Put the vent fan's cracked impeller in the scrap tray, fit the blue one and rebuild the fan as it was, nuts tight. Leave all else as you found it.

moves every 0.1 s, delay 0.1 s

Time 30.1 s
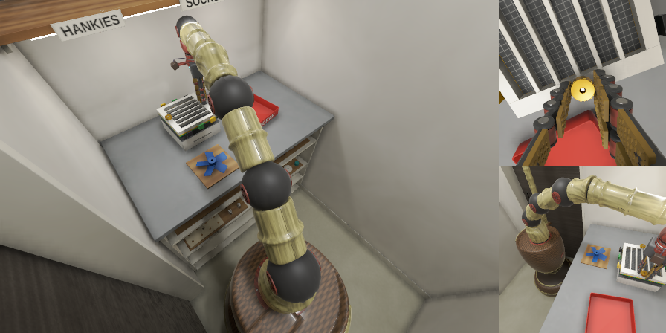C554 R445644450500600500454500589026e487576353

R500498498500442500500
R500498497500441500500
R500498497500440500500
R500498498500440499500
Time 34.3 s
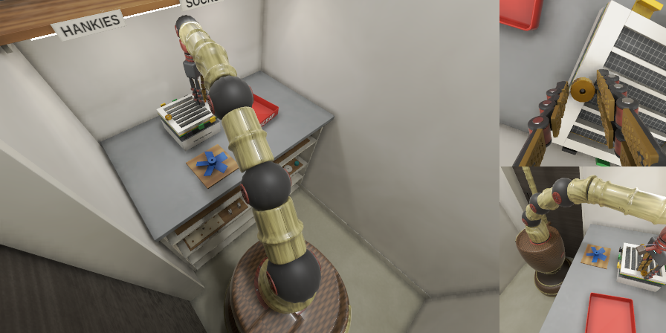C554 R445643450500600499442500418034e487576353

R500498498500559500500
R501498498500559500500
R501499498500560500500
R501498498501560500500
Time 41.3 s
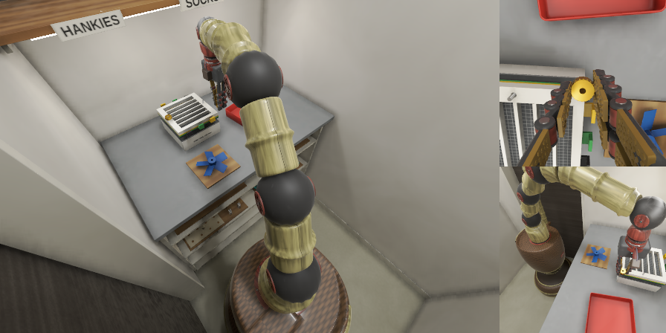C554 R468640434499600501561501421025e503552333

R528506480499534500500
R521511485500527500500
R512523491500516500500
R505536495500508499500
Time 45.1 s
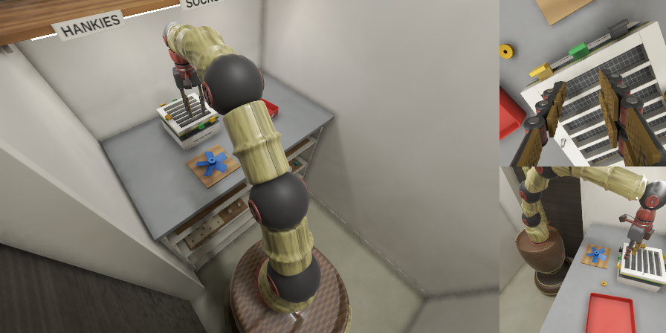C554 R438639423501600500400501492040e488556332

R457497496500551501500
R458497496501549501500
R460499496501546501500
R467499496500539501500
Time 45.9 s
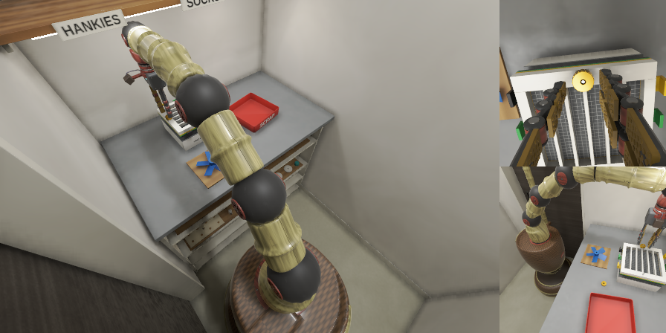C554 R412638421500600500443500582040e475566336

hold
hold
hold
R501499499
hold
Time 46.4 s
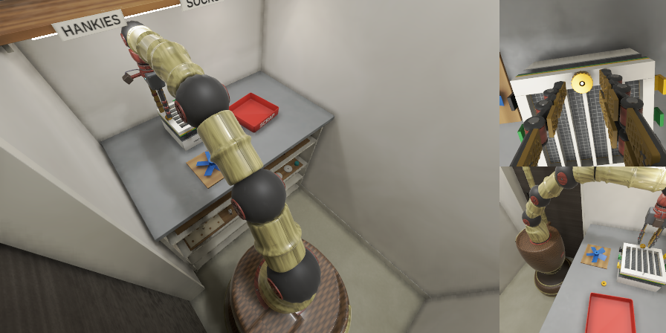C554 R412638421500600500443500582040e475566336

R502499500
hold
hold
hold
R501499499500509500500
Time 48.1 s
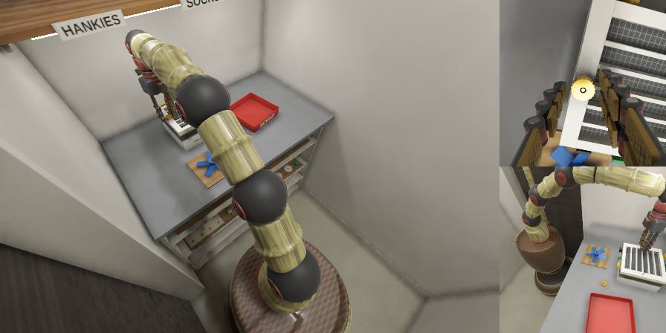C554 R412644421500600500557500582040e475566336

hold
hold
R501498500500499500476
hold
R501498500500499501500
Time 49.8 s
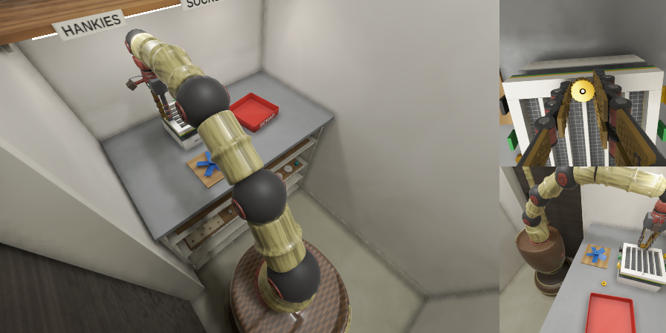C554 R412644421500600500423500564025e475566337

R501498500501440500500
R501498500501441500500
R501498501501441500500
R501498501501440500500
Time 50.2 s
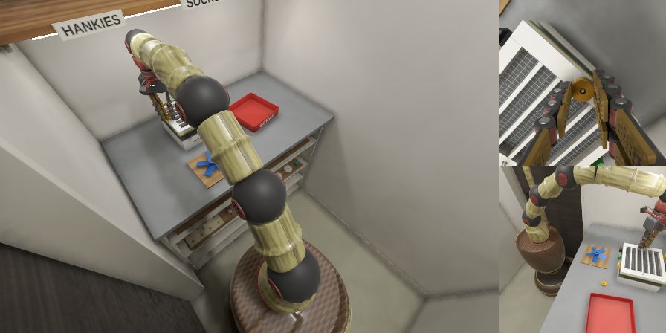C554 R412644421500600499400500497025e475566337

R501498501501440500500
R500498501501440500500
R500498501501440501500
R500498500501440501500
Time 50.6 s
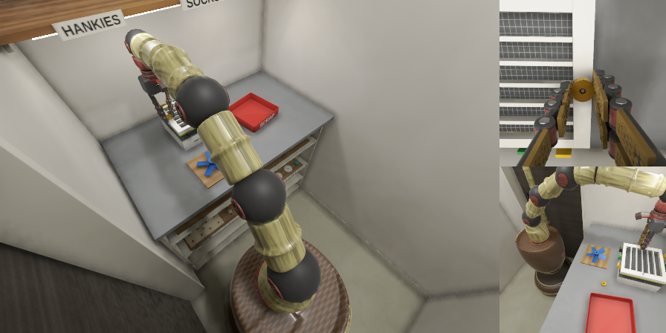C554 R412644421500600499443499418025e474567337

R500498500501440501500
R500498500501440500500
R500498500501440501500
R500498500501441501500
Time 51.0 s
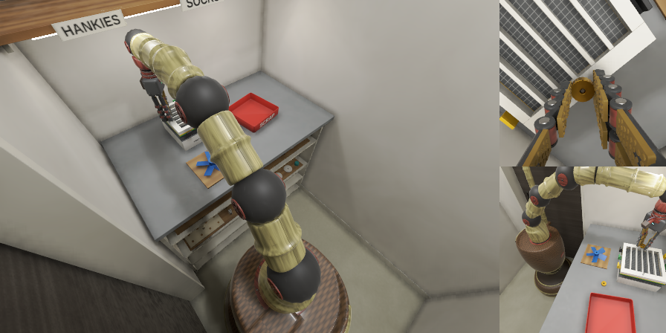C554 R412643421500600499523499403025e474567337

R500498500501441501500
R500498499501440500500
R500498499501440500500
R500498499501440501500
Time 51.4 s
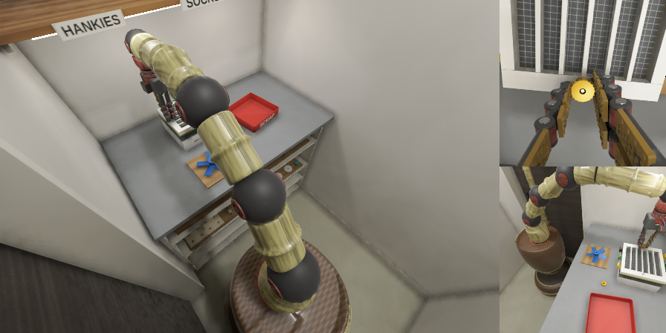C554 R412643421500600499587500451025e474567337

R500498499501441501500
R500498499501445501500
R500498499501453501500
R501498499500471501500
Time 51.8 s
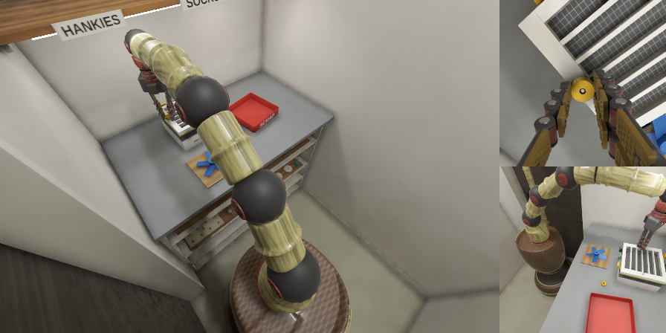C554 R411643421500600500597500524025e474566336

hold
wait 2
R501498499500500501510
R501498499500501501509
hold
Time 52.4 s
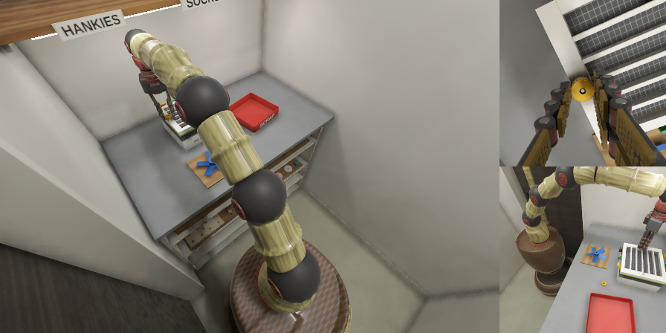C554 R412643421500600500594500533025e475566336

R501498499500504500500
R501498499500514501500
R501498499500526501500
R501498499500541501500
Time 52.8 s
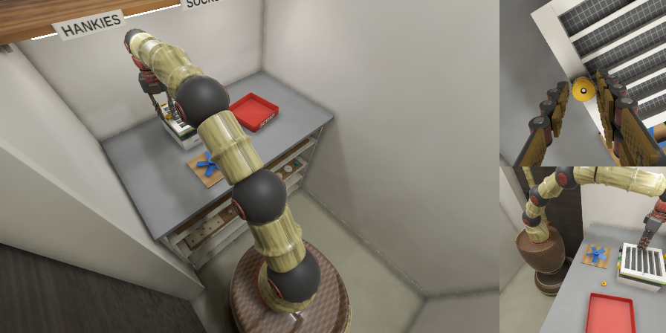C554 R412643421500600500599500515034e475566336

R501498499500552500500
R501499500500558500500
R501499500499559500500
R501498500499560501500
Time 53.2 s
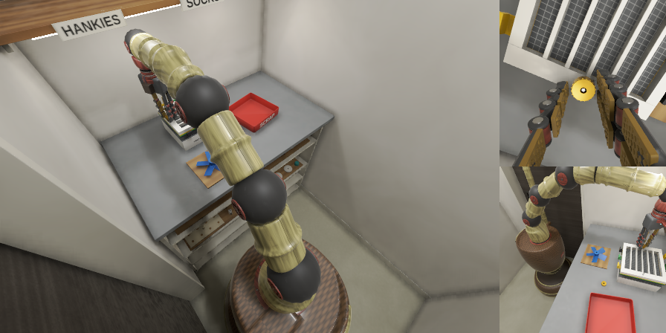C554 R411643421500600500582500443034e475566336

R501498500500560501500
R502498499500560500500
R501499499500559500500
R501499500499559500500
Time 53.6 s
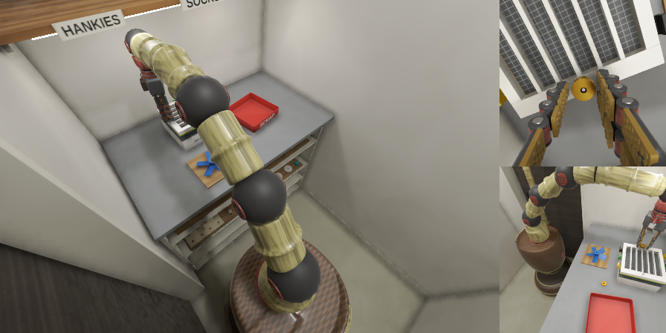C554 R411643422500600500513500401034e475566336

R501499500499560500500
R502498499500560500500
R502498499500560500500
R502498499500559501500
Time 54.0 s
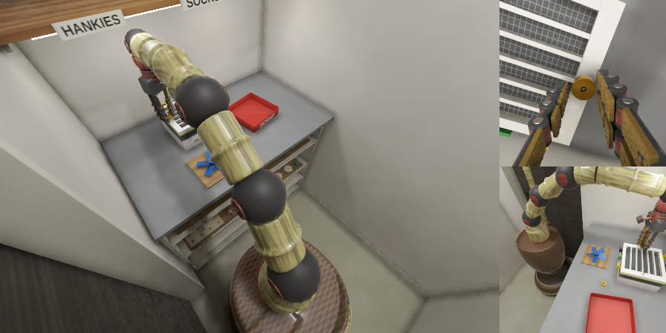C554 R411643422500600500436500423034e475566336

R502499500500559501500
R502499499500560500500
R501498499499560500500
R501498499499560501500
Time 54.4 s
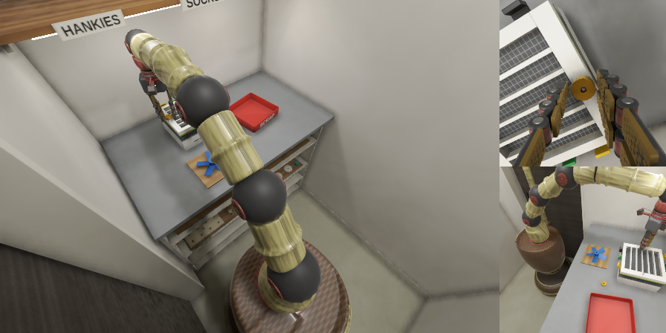C554 R412643422500600500400500496034e475566336

R501498499500559501500
R502498499500560500500
R501498498500558500500
R501499499500548500500
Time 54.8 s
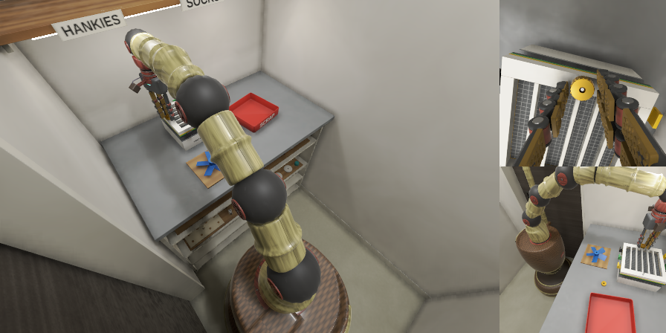C554 R412643422500600500429500570034e475566336

R501499499500536501500
R502498499500520501500
hold
R501498499500501500500
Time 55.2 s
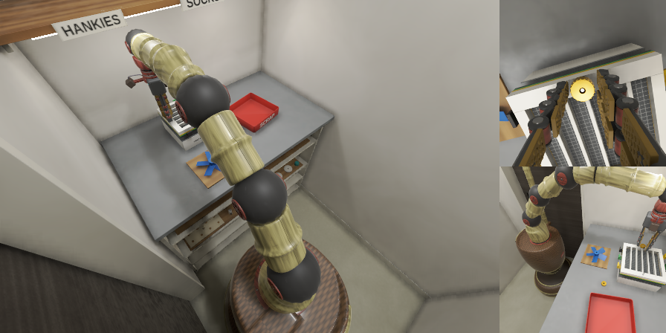C554 R412643421499600500456500590034e475566336

hold
hold
R501498500500499500482
hold
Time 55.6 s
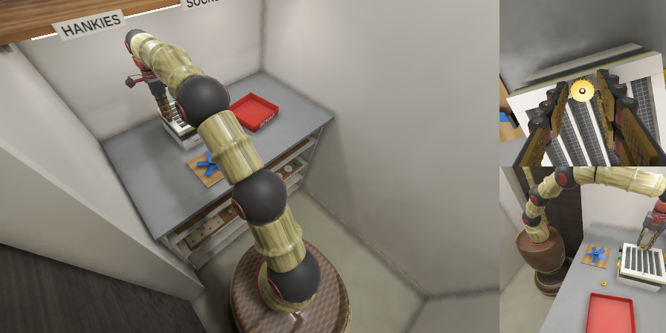C554 R412643421500600500456500590034e475566336

R502498499500499500500
R502499499500499500500
R502499499500498500500
R501498500500496500500
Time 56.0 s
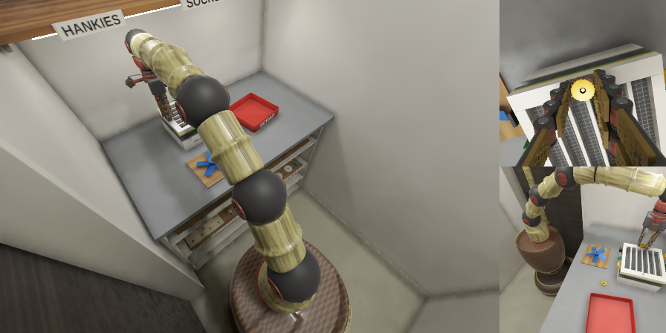C554 R412643421500600500455500589027e475566336

R501498500500487500500
R502498500500475500500
R502498500501460500500
R501498500501448500500
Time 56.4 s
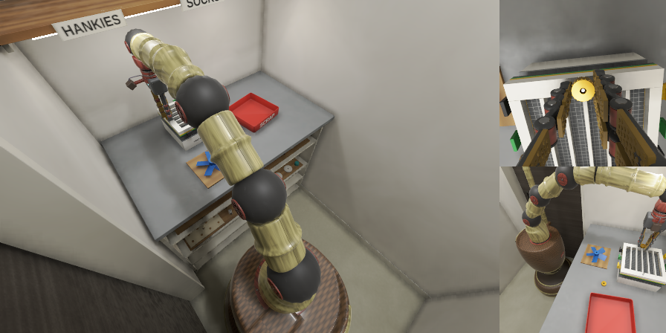C554 R412643421500600500429500570025e475566336

R501498500500441500500
R501498501500440500500
R501498501500440500500
R501498501501440500500
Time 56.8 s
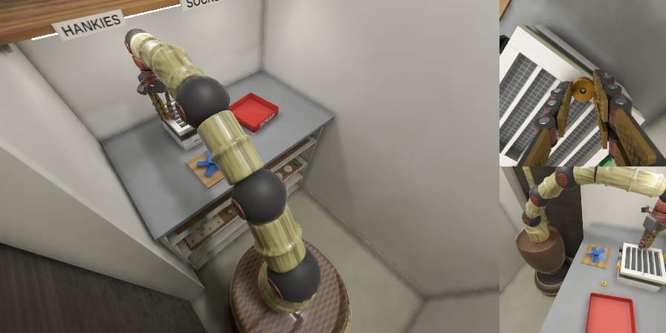C554 R412643421500600500400500496025e474567337

R501498501501440500500
R501498500501441500500
R501498500501441500500
R500498500501440500500
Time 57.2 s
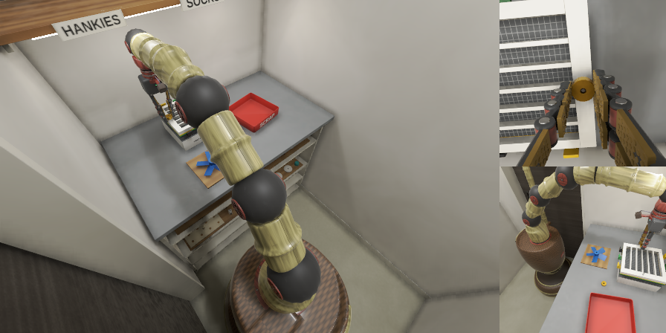C554 R412643421500600500435500424025e475566337

R500498500500440500500
R500498500501440500500
R500498500501440500500
R501498500501440500500
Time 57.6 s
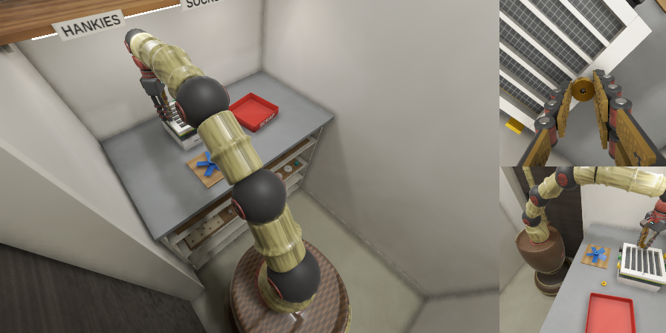C554 R412643422500600500513500401025e474567337

R501498499501440500500
R501498499501440500500
R501498499500440500500
R501498499500441500500
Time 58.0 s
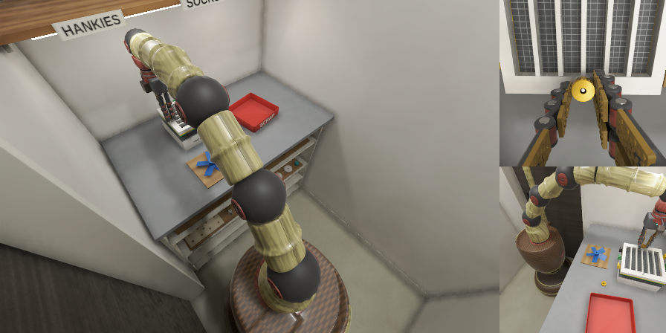C554 R412643421500600500582500443025e474566336

R501498499500441500500
R501498499501442500500
R501498499500451500500
R502498499500464500500
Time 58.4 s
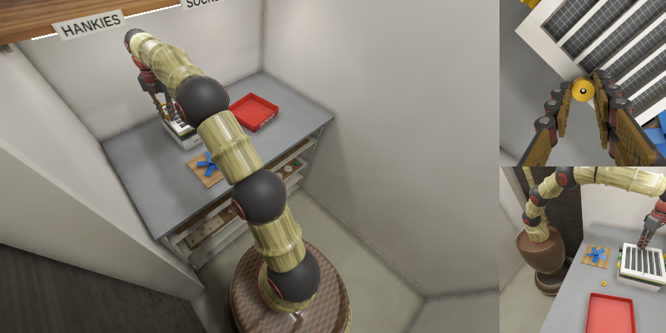C554 R411643421500600500599500517025e474566336

R502498499500480500500
hold
hold
hold
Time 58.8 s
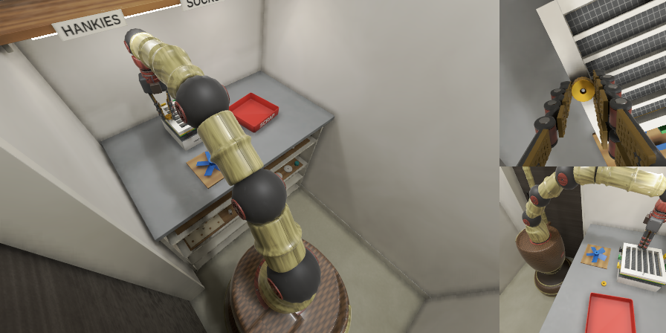C554 R412643421500600500594500534025e475566336

R502498499500501500510
R501498499500501500509
R501498499500502500500
R501498499500504500500
R501498499500514500500
R501498499500525500500
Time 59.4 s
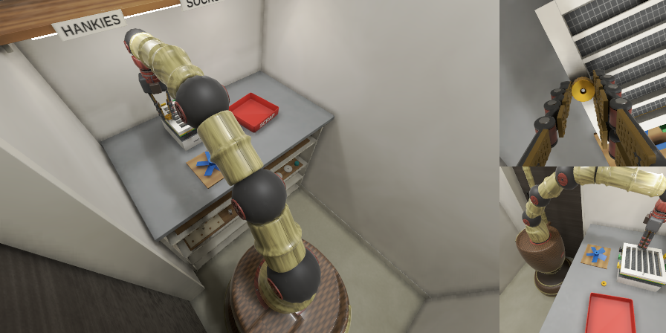C554 R412643421500600500596500530029e474566336

R501499500500540500500
R501499500500552501500
R501499500500559501500
R502498499500560500500
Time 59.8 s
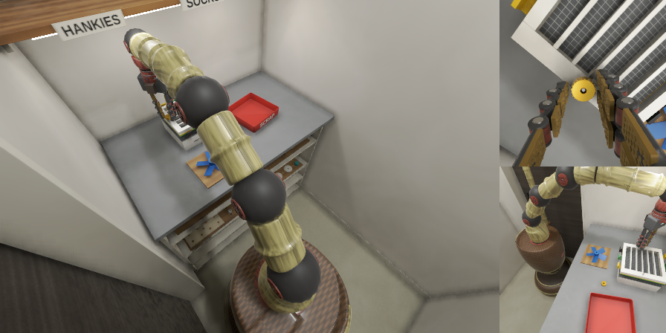C554 R411643421500600500596500471034e475566336

R501498499500560500500
R501498500500559500500
R501498500500559500500
R502498500500560500500
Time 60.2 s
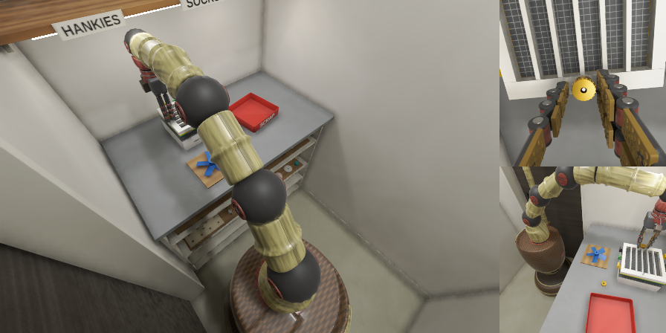C554 R411643422500600500543500410034e474566337

R501499499500560501500
R502499499500560501500
R502498499500559500500
R502498500499560500500
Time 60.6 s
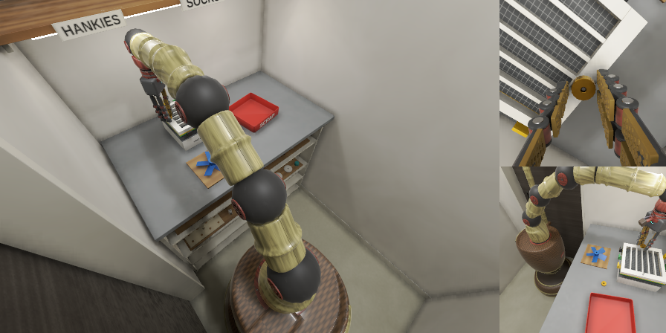C554 R412643422500600500462500407034e475566336

R501498500500560500500
R502499500500560501500
R501498499500559501500
R502498499500559501500
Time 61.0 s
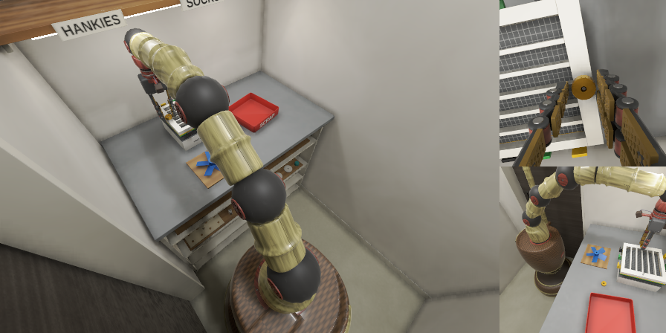C554 R412643422500600500406500465034e475566336

R501498499500560500500
R501499498500560500500
R501499498499560500500
R502498499500558501500
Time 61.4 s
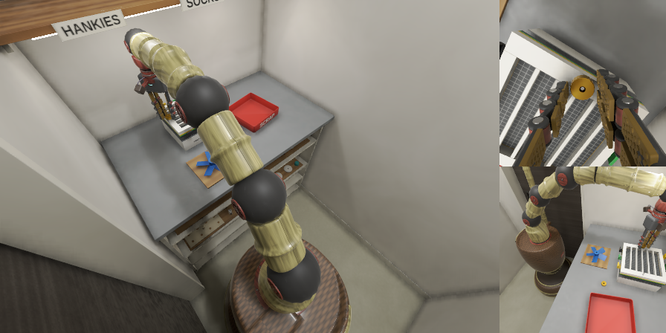C554 R412643422500600500411500546034e474566336

R502498500500548501500
R502498499500536500500
R501499499500520500500
hold
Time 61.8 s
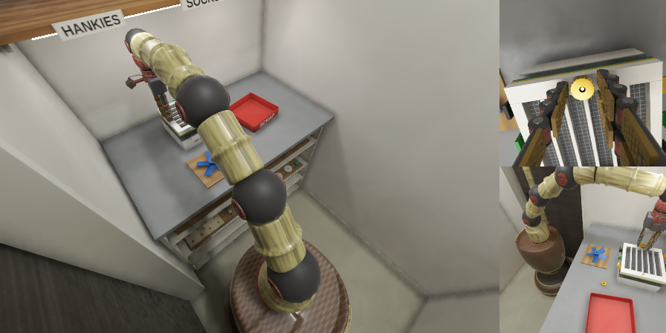C554 R412643422500600500450500587034e475566336

hold
hold
R502498499500500500482
R502498498500499500500
hold
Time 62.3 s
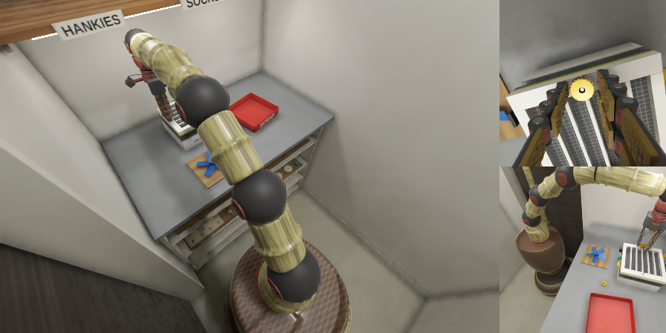C554 R412643421500600500456500590034e475566336

R501498499
R501498500500498500500
R501498500500496500500
R501498500500487500500
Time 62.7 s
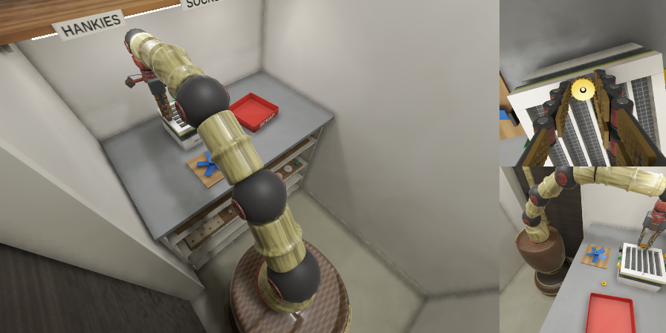C554 R412643421500600500454500589026e475566336

R501498500500475500500
R502498500500459501500
R501498500500448501500
R501498500500442500500
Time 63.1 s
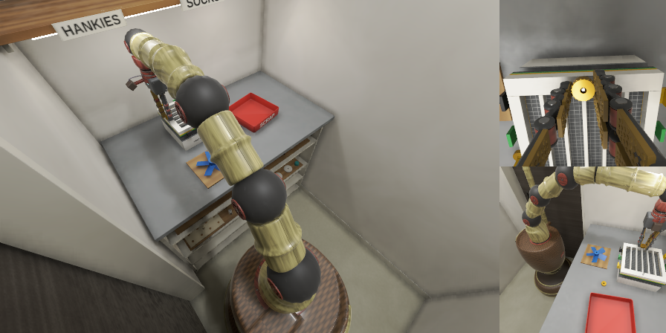C554 R412643421500600500422500563025e475566337

R501498500501440500500
R501498500501440500500
R501498500501440500500
R501498500500440500500
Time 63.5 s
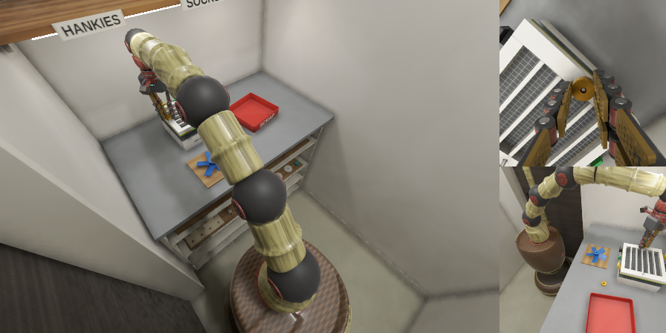C554 R412643421500600500401500485025e475566336

R501498500500440500500
R501498499500441500500
R501498499501441500500
R501498499501440500500
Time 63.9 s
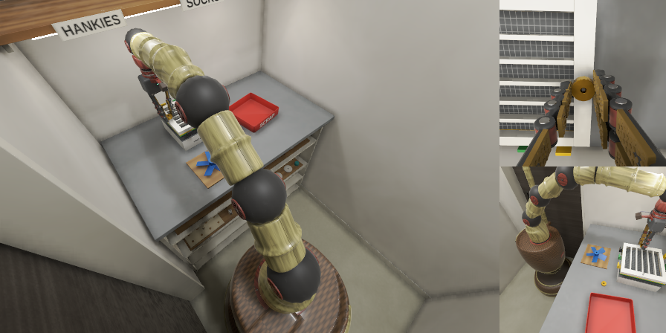C554 R412643421500600500444500417025e475566336

R501498499500440500500
R501498499500440500500
R501498499501440500500
R501498499501440500500
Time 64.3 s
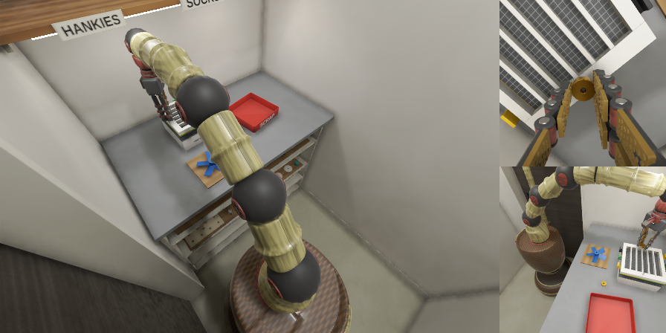C554 R412643421500600499523500403025e475566336

R502498499501440500500
R502498499501440500500
R502498499501440500500
R502498499501441500500
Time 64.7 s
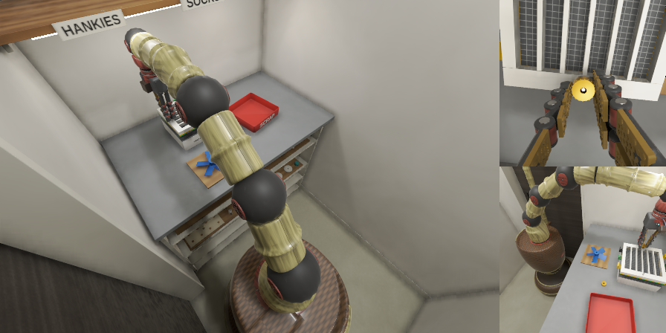C554 R412643421500600500588500452025e475566336

R502498499500443500500
R502498499500452500500
R502498499500464500500
R502498499500480500500
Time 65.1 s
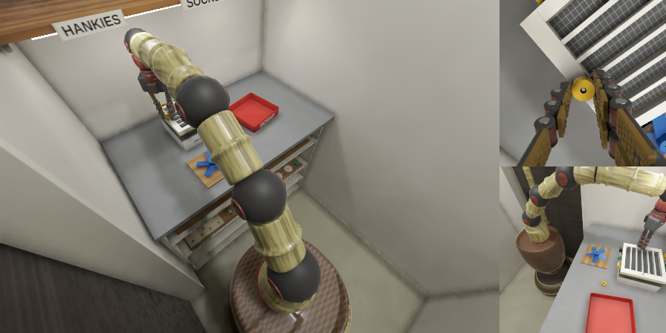C554 R412643421500600500598500522025e475566336

R502498499500492500500
hold
hold
R502498499500501500510
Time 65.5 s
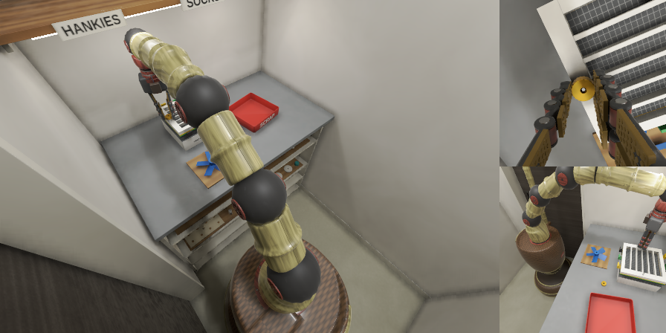C554 R412643421500600500594500534025e475566336

R502498499500501500509
R502498499500502500500
R502498499500505500500
R502498499500514500500
R502498500500526500500
R501499500500541500500
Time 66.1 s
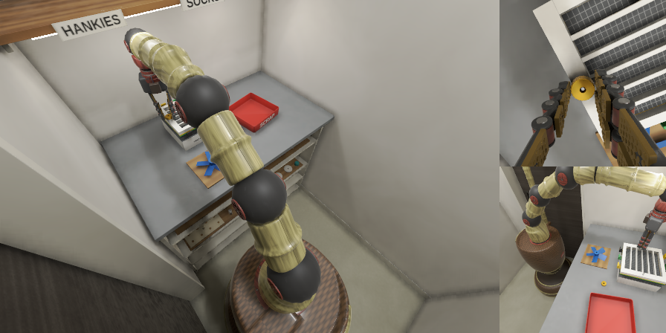C554 R412643421500600500597500526033e475566336

R500499500500552500500
R500499499500558500500
R501498499500560500500
R501498500500560500500
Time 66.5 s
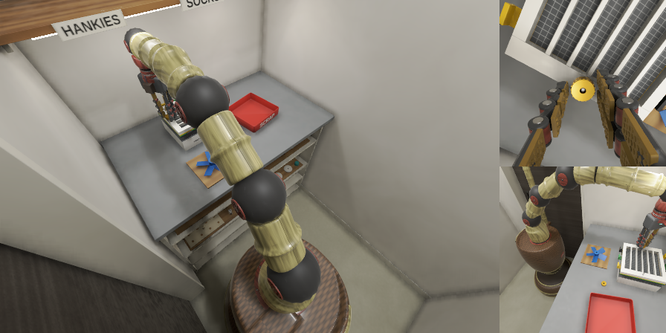C554 R412643421500600500588500452034e474566336

R501498500500560500500
R501499500500559500500
R502499500500559500500
R502498499500560501500
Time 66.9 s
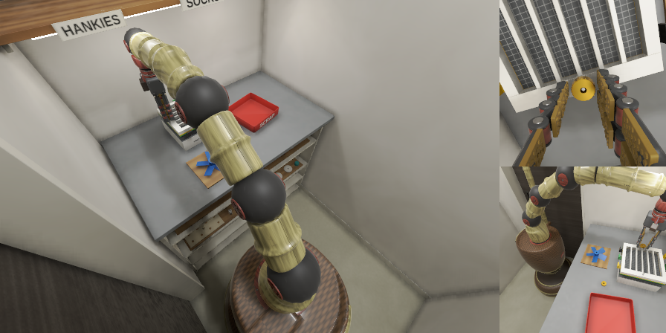C554 R411643421500600500524500403034e474567337

R502498499500560501500
R501498499500560500500
R501499500500559500500
R501499500500559500500
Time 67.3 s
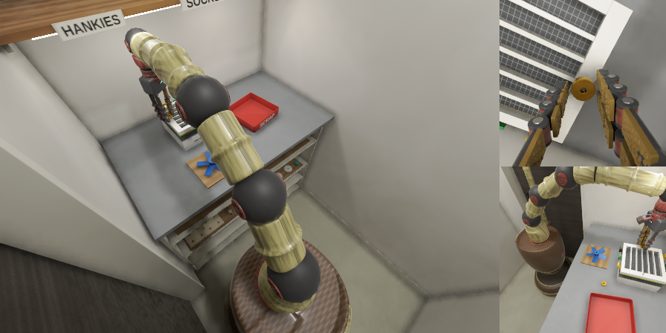C554 R412643422500600500444500417034e474566337

R502498499500560500500
R502498499500560500500
R502498499500560501500
R502498499500560501500
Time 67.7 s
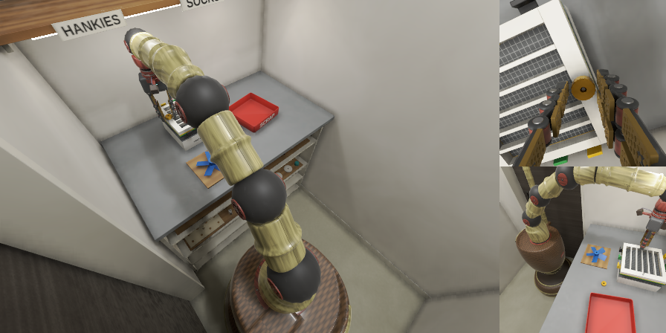C554 R412643422500600500401500485034e475566336

R502498499500560501500
R501498499499559500500
R501499499499557500500
R501499499500548500500
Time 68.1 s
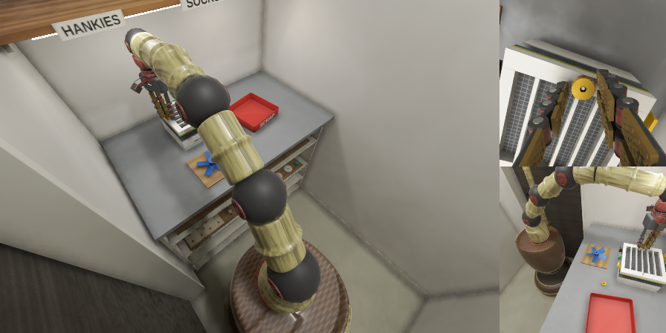C554 R412643422500600500422500563034e474567337

R501499499500536500500
R501497498500520500500
R501498499500508500500
hold
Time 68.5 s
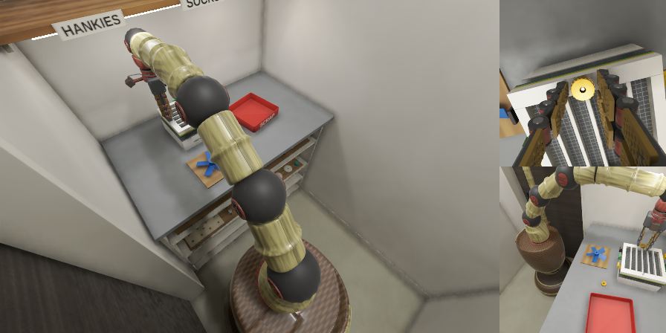C554 R412643421500600500456501590034e475566336

hold
hold
R502499499500499501482
hold
hold
